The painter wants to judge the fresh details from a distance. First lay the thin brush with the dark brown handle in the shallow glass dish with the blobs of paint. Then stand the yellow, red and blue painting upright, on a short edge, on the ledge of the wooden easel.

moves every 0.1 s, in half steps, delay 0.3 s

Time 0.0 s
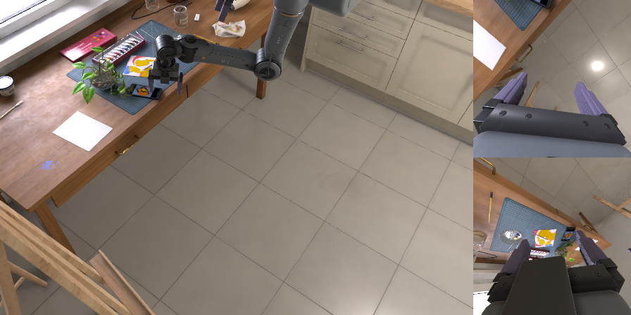C551 R492761664467592481518487403094e584694703 L443774553489599511599511503094e538733547

hold
B501500503
B502501512
B504503524
B506505536
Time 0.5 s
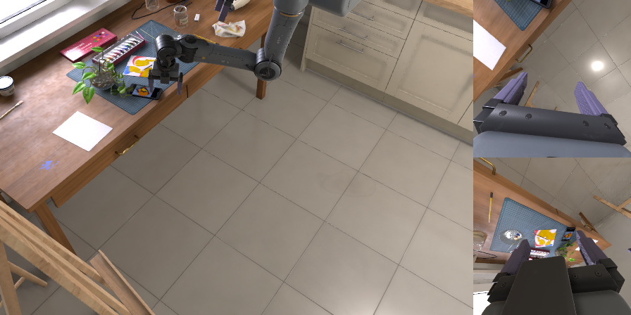C551 R492761664467592481518487403094e584694703 L443774553489599511599511503094e538733547

B508506546
B510507555
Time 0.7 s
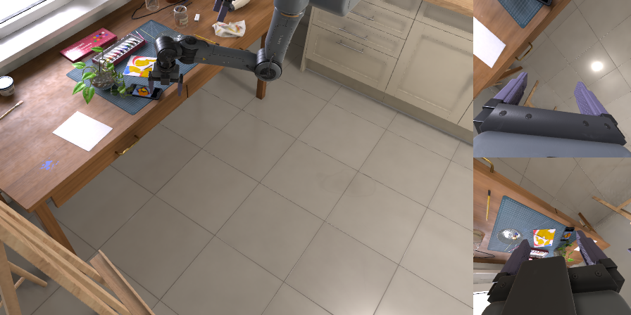C551 R489761662467592480520487403094e581694703 L444774550489599511599511505094e538733547

B511509563
B512510569
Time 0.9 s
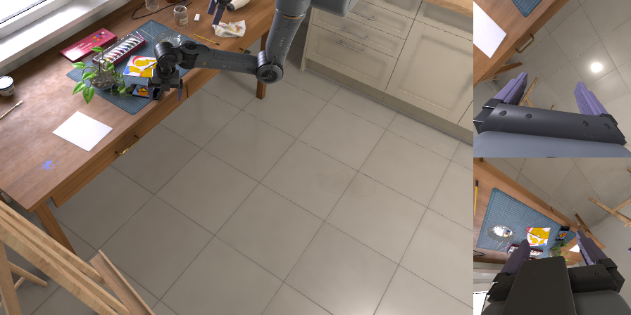C551 R483761655468592478526487404094e574694702 L444774541488599510599511511094e539733544

B513510573
B513510575
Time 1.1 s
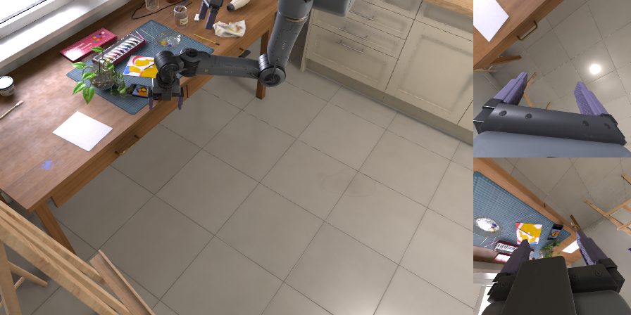C551 R474761645471592476535487407094e561694700 L446774528487599509597511520094e540733539

B513510576
B513509574
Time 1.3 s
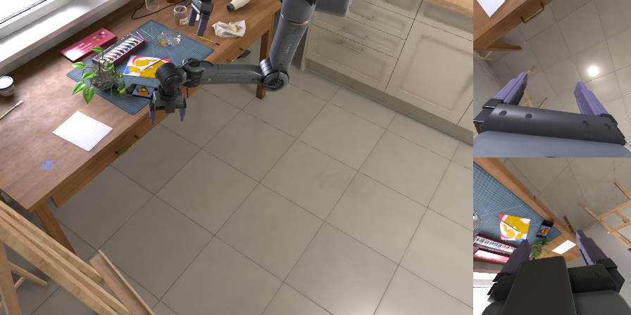C551 R465761631473592472545487412094e546694696 L450774511486599507595511531094e542733534

B512509570
B511509565
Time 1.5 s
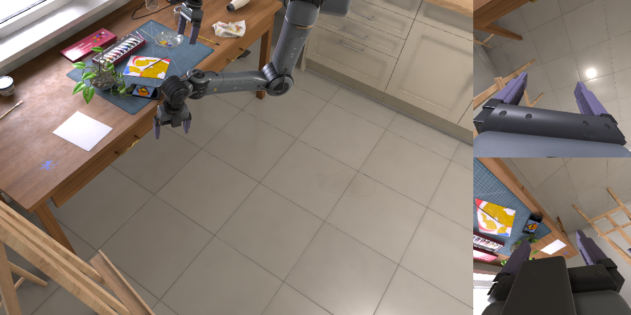C551 R457761616477592470555487417094e530694689 L456774495485599506590511542094e544733528

B510508559
B509506551
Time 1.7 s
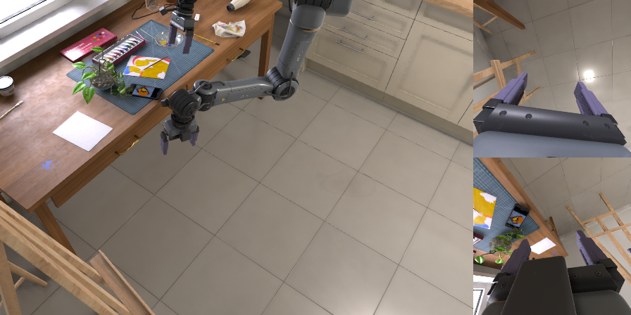C551 R451761600480592467564487424094e515694681 L463774479485599504585511552094e548733522

B507505540
B505505529
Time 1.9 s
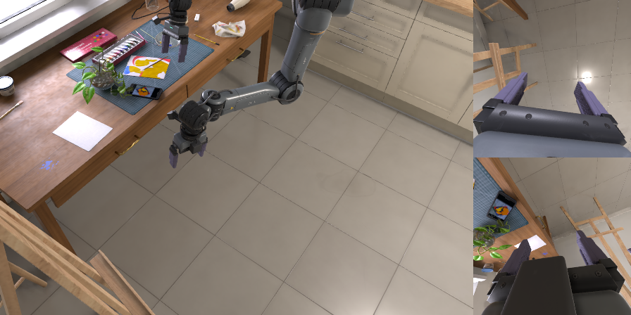C551 R447761585484592465571487431094e502694672 L472774467484599503579511560094e551733518

B502503518
hold
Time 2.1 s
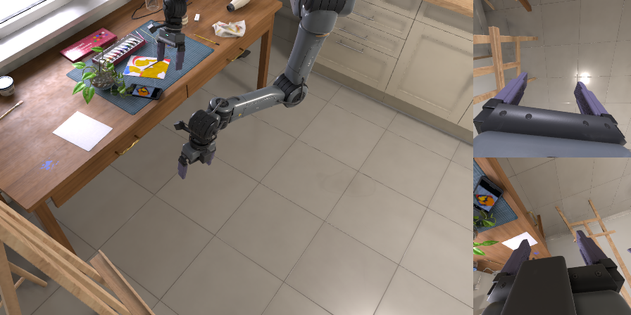C551 R445761574486592464576487436094e493694665 L478774458484599501575511565094e555733515

hold
hold
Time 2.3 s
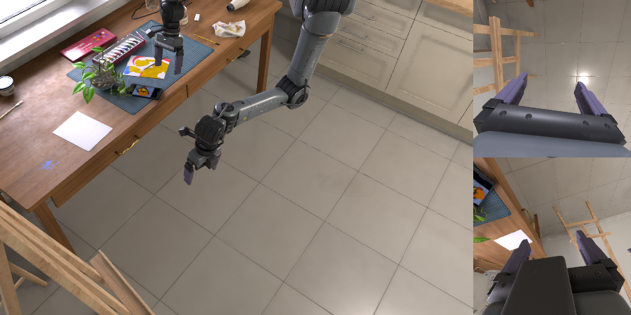C551 R445761568488592464578487439094e488694659 L482774453484599501572511568094e557733513

hold
hold
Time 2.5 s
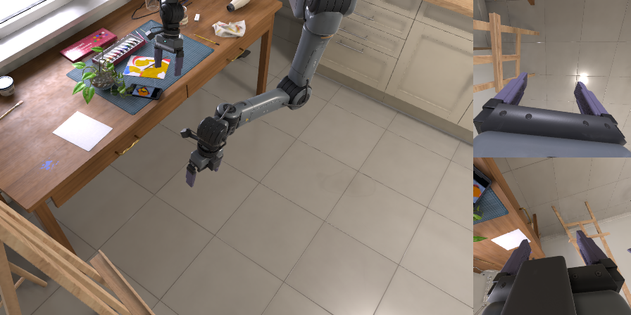C551 R445761568488592464579487440094e487694658 L483774453484599501572511569094e557733512

hold
hold
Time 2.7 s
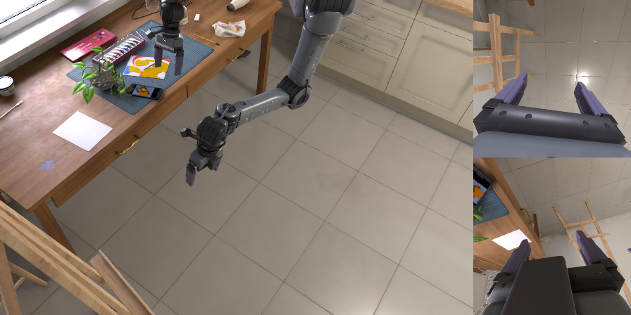C551 R445761568488592464579487440094e487694658 L483774453484599501572511569094e557733512

R500504500 L500504500
R500512500e500512500 L500512500e500512500
R500524500e500526500 L500524500e500526500
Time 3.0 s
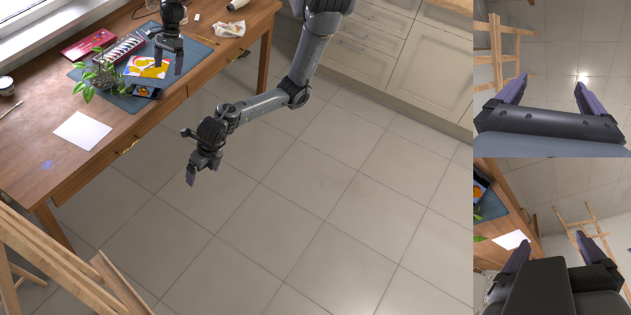C551 R445761568488592464579487440094e487694658 L483774453484599501572511569094e557733512

R500536500e500536500 L500536500e500538500
R500544500e500542500 L500544500e500540500
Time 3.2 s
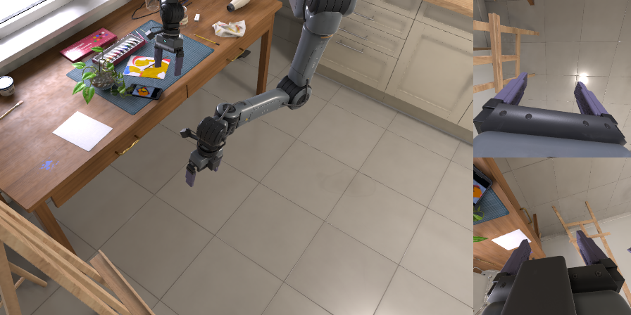C551 R445762568488592464579487440094e487694658 L483774453484599501572511569094e557733512

R500550500e502544499 L500552500e499542503
R500550500e502544499 L500550500e499540503
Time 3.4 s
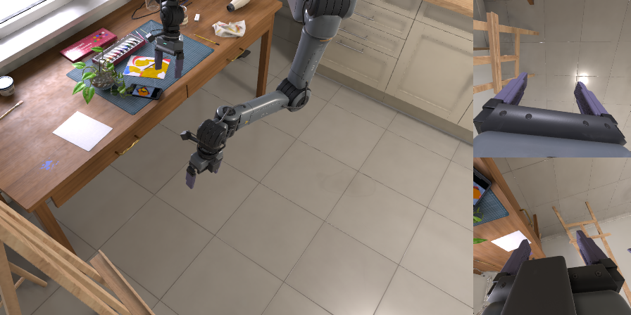C551 R445765568488592464579487440094e487697658 L483778453484599501572511569094e557736512

R500540500e500540500 L500540500e500540500
R500536500e500538500 L500536500e500540500
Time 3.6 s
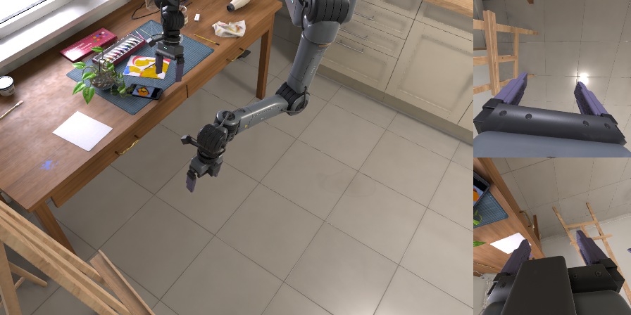C551 R445770568488592464579487440094e487702658 L483783453484599501572511569094e557741512

R500538500e500540500 L500538500e500540500
R500542500e500540500 L500540500e500540500
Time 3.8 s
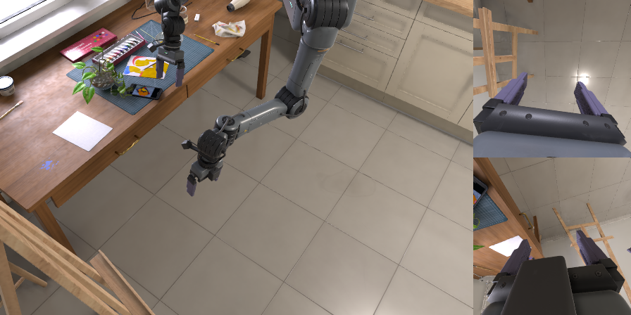C551 R445776568488592464579487440094e488707658 L483789453484599501572511569094e557745513

R500542500e500540500 L500540500e500540500
R500540500e500540500 L500540500e500540500
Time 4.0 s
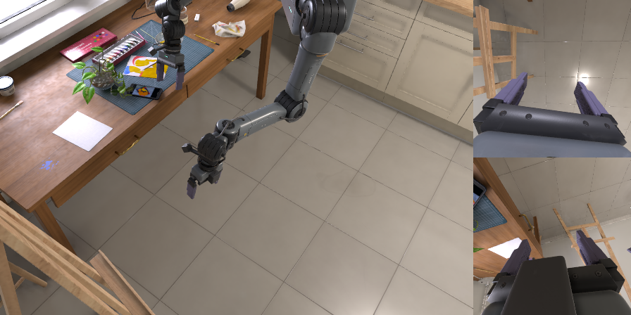C551 R445780568488592464579487440094e487711658 L483793453484599501572511569094e557750513

R500538500e500540500 L500540500e500540500
R500536500e500540500 L500538500e500540500
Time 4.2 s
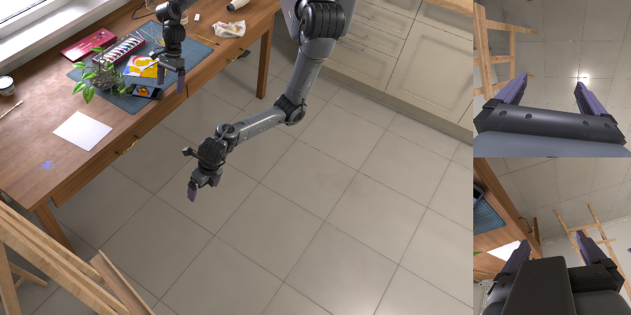C551 R445785568488592464579487440094e488715658 L483797453484599501572511569094e557754513

R500538500e500540500 L500536500e500540500
R500540500e500540500 L500538500e500540500
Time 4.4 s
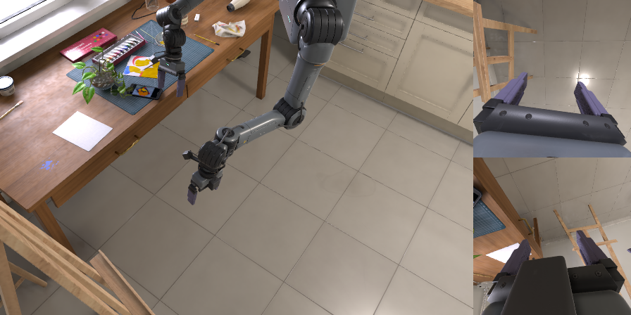C551 R445789568488592464579487440094e488720658 L483802453484599501572511569094e557758513

R500540500e500538500 L500540500e500540500
R500534500e498538501 L500536500e501540497
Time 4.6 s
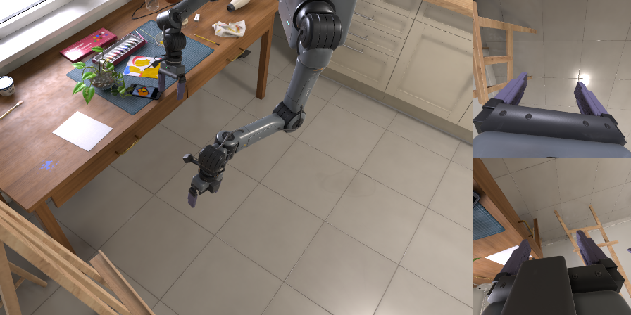C551 R445793568488592464579487440094e488724658 L483806453484599501572511569094e557763513

R500524500e496534502 L500526500e502538495
R500512500e498520501 L500514500e501524497
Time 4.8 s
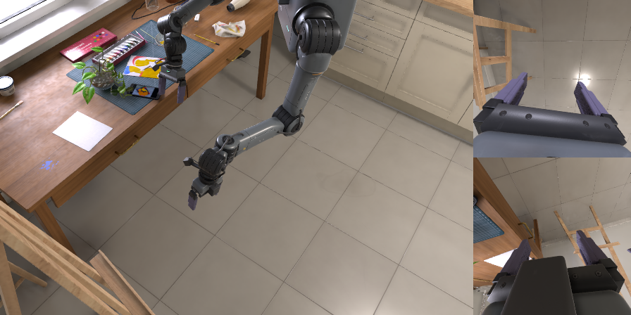C551 R445798568488592464579487440094e488729658 L483810453484599501572511569094e557767513

L500504500
hold
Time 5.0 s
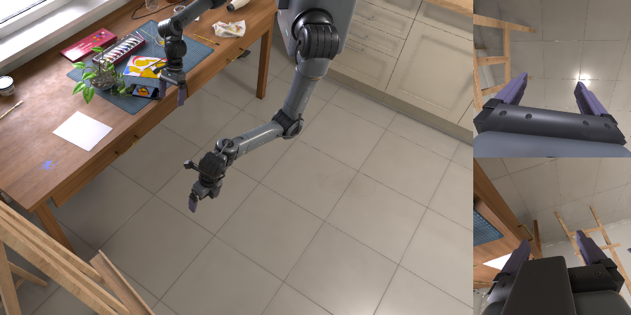C551 R445801568488592464579487440094e487733658 L483814453484599501572511569094e557772513

hold
hold
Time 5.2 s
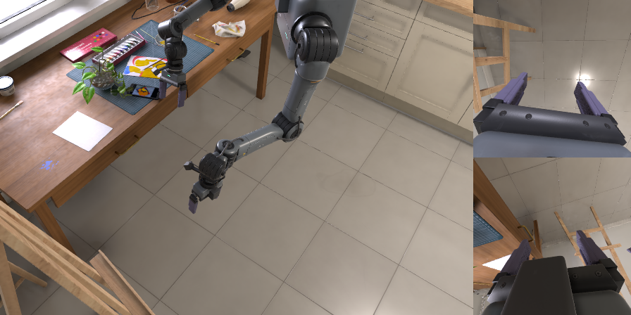C551 R445802568488592464579487440094e487736658 L483815453484599501572511569094e557775512

R499502503499502498460
R493504522497518495460
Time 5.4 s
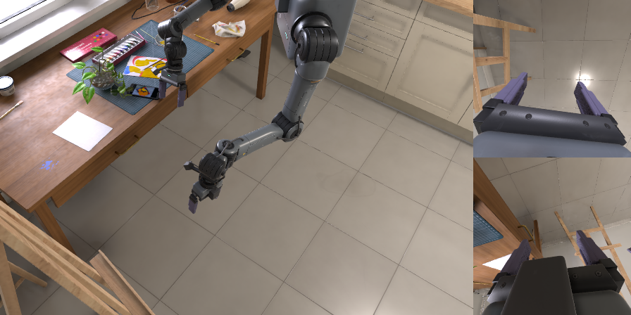C551 R445802568488592464579487440094e487736658 L483815453484599501572511569094e557775512

R487504545494536489460
R480506569489556483500
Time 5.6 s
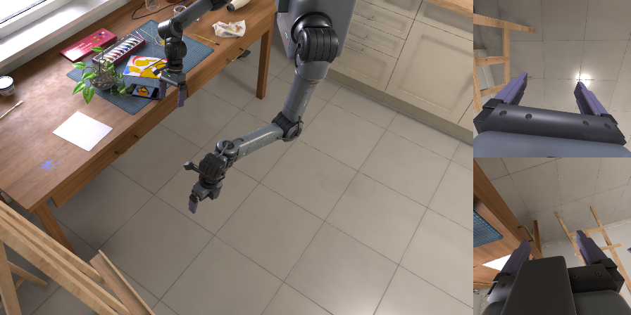C551 R445802568488592464578486440094e487736658 L483815453484599501572511569094e557775512

R475508585484570479500
R472508594483576477500
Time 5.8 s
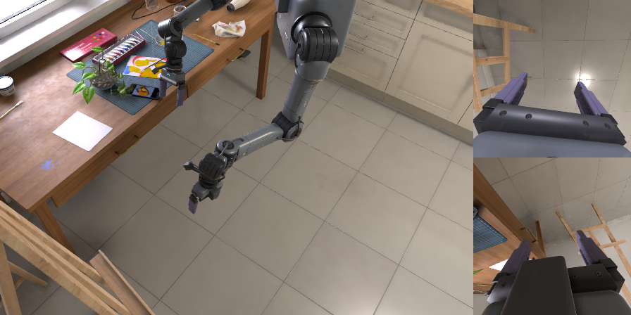C551 R444803571487592463572483433094e488736660 L483815453484599501572511569094e557775512

R471508595483578477500
R471510595483578475500
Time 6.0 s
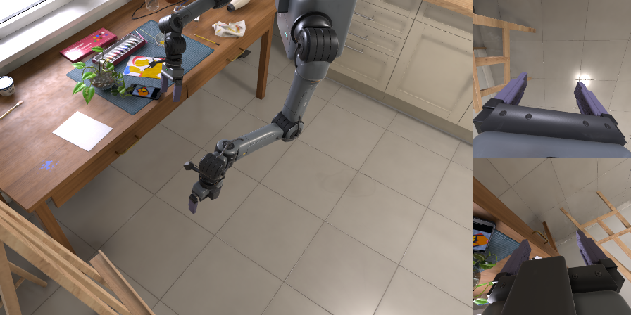C551 R441803579485591462553475419094e491737666 L483815453484599501572511569094e557775512

R471510596480576474460
R471510596480576474460
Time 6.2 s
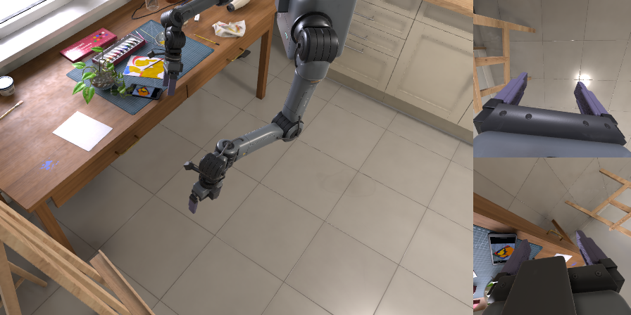C551 R439804590482590461524466409094e496739673 L483815453484599501572511569094e557775512

R471512596479576473460
R471512595477576474500
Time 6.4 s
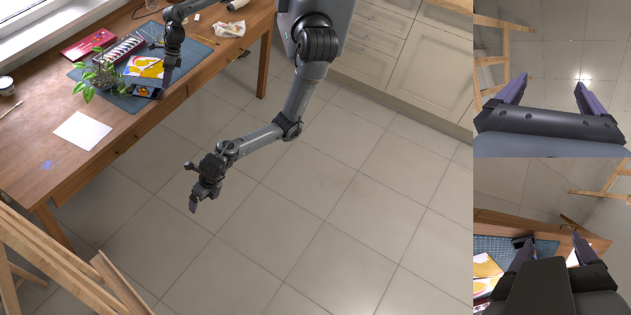C551 R435805601479589461493458409070e500740680 L483815453484599501572511569094e557775512

R471512596475576475500
R473512595474576473500
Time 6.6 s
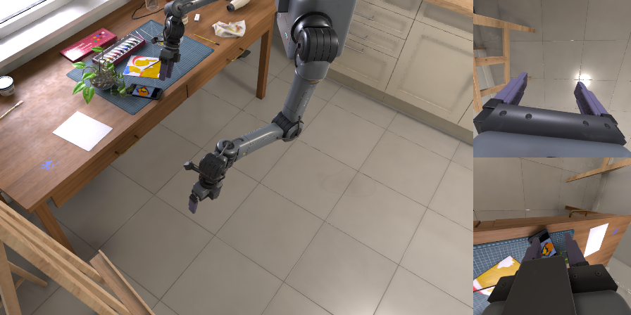C551 R432806611476588460463454419041e505740685 L483815453484599501572511569094e557775512

R472512594473574474500
R471514595473574474500
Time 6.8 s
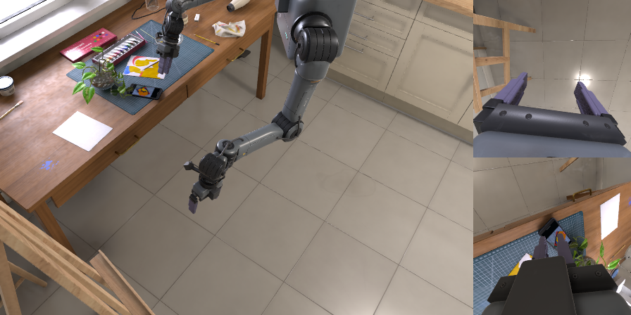C551 R429807622473587459437452439022e509740689 L483815453484599501572511569094e557775512

R471514596470574473500
R471514596469574471500
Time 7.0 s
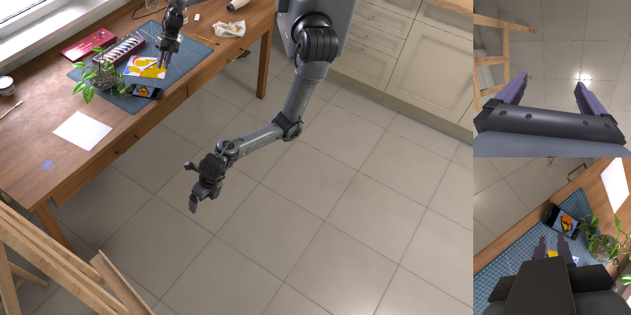C551 R426809633470586459418455465022e513740692 L483815453484599501572511569094e557775512

R471514596469572471500
R473514591468568474500
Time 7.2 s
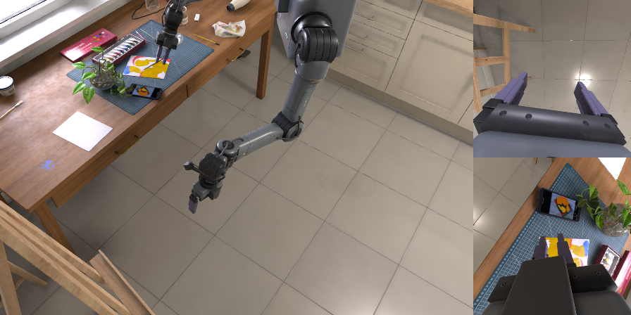C551 R423810643467585458408461495022e515740694 L483815453484599501572511569094e557775512

R475514585469564476500
R481512567476550481500
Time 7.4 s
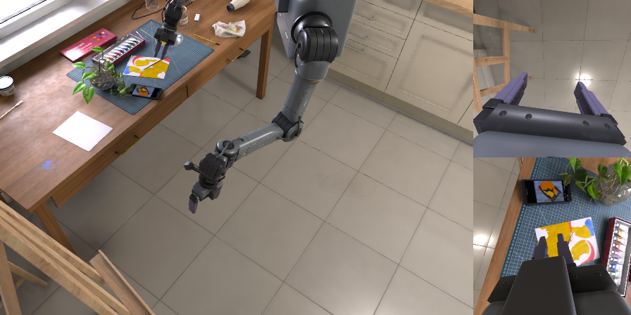C551 R420812654464583457407473525022e517741695 L483815453484599501572511569094e557775512

R485506544484534486500
R491504523492518493500
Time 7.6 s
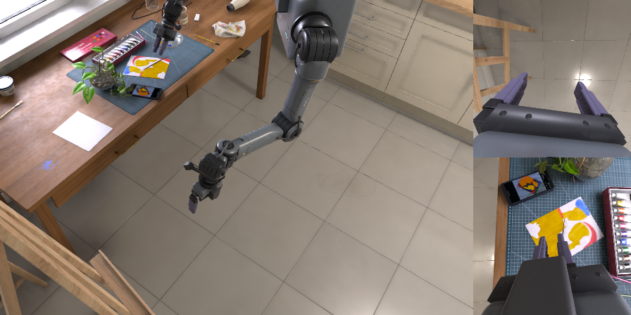C551 R417813664461581457415487551022e517741695 L483815453484599501572511569094e557775512

hold
hold
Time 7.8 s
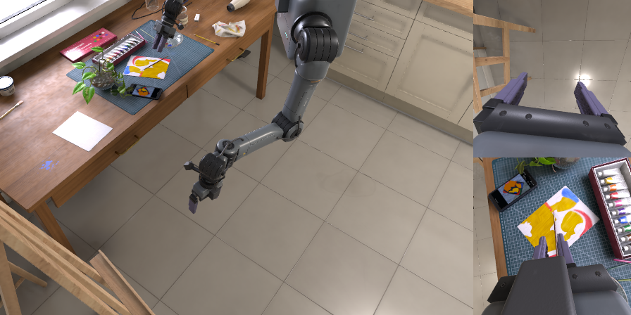C551 R416814671459580457424497565022e515741694 L483815453484599501572511569094e557775512

hold
R488522486502500499500
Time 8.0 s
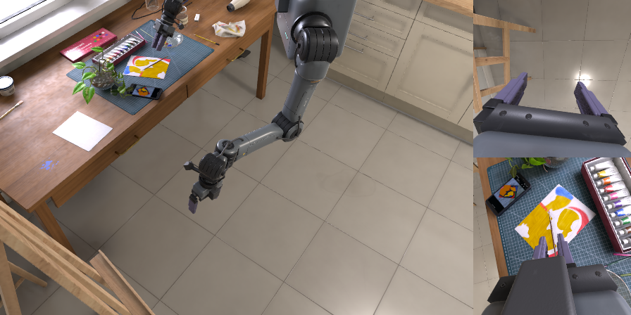C551 R415815673459580457428500569022e514740693 L483815453484599501572511569094e557775512

R479546473
R479562468
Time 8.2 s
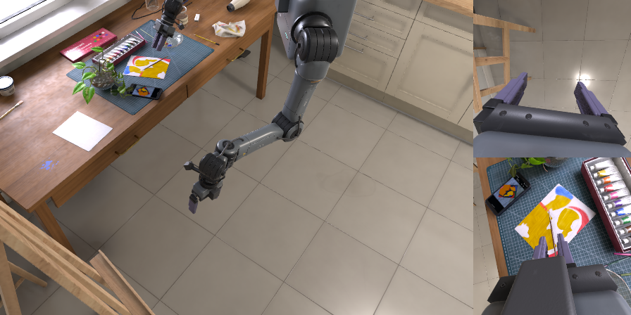C551 R415815672459580457428500569022e514740693 L483815453484599501572511569094e557775512

R486570478
R493556490
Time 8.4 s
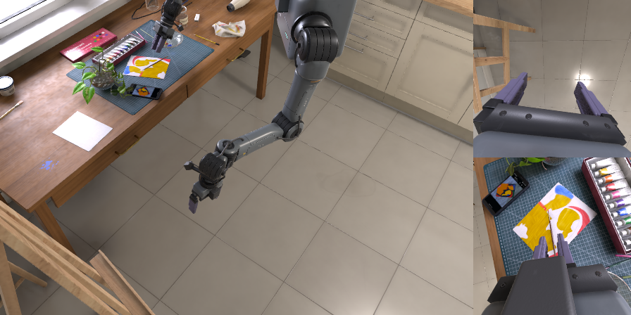C551 R413818671459581457428500569022e513741692 L483815454484599501572511569094e557775512

R497536499
R499516503
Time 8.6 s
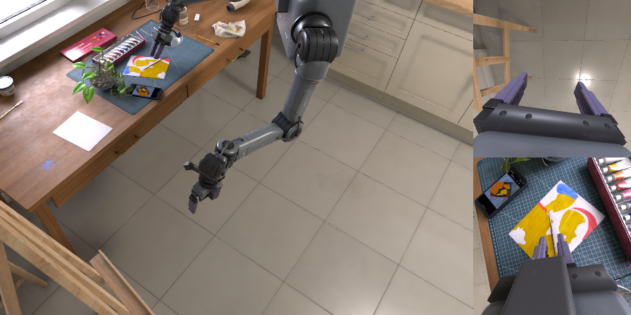C551 R411825667459580457428500569022e508742687 L483815453484599501572511569094e558775512

R501506502
R503506501502502499500
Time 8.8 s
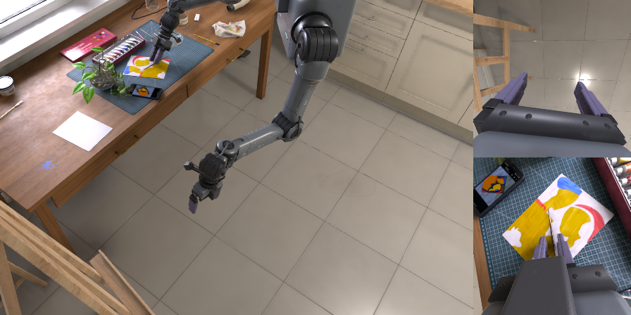C551 R411831667459580457428500569022e504742682 L483815453484599501572511569094e558775512

hold
hold
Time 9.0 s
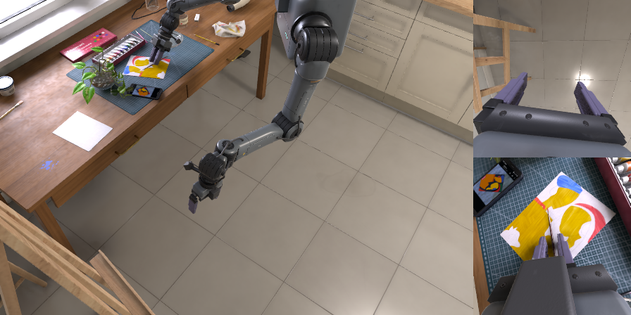C551 R410831667459580457428500569022e503742680 L483815453484599501572511569094e557775512

R502502499500500500478
R502500499
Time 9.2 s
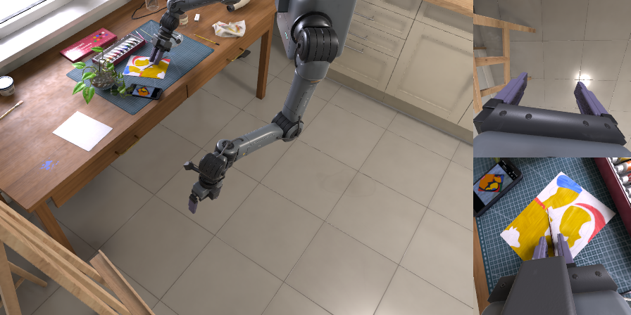C551 R410831667459581457428500569022e503742681 L483815453484599501572511569094e557775512

hold
R503500501
hold
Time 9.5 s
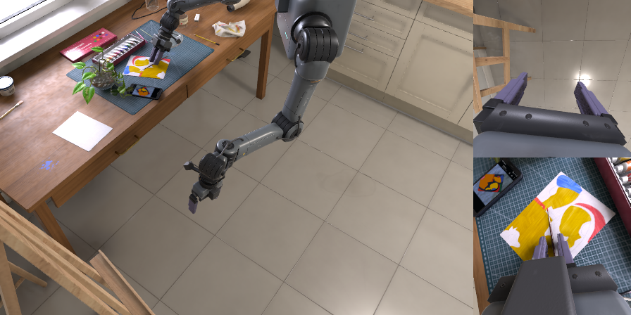C551 R410831667459580457428500569022e504742681 L483815453484599501572511569094e557775512

hold
hold
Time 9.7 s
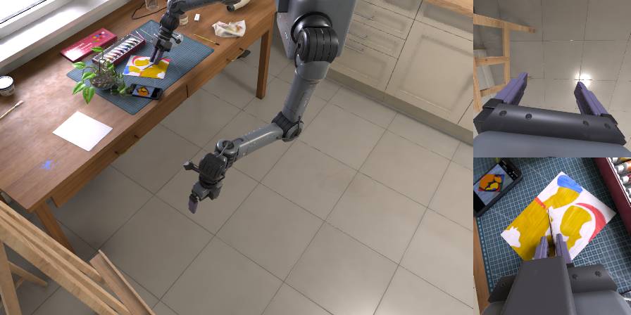C551 R411831667459580457428500569011e504742681 L483815453484599501572511569094e557775512

hold
hold
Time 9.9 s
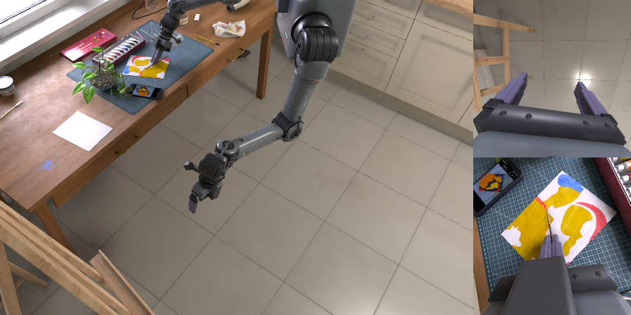C551 R411831667459581457428500569004e504742681 L483815453484599501572511569094e557775512

R500474500
R502448504501504497500
R510432524501514493500
R522430547502530490500
